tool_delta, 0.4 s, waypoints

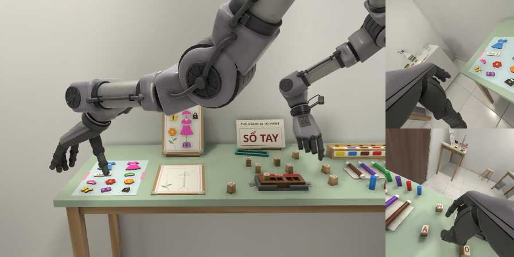R 404 399 968, 25 97 5, -7 7 -100, 18, tips 15 23 124, 22 70 126, 5 44 74, -11 40 66, -27 38 59. L -277 327 729, 0 100 0, 93 0 -37, 96, tips 15 12 123, 26 -105 124, 5 -106 125, -16 -106 122, -40 -102 103. Base. Camera 477, -1 30 95, 100 2 0

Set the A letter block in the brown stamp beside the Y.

R534481533499495495501t500500500i500500500m500500500r500500500l500500500 L500500500500500500500 B500500500
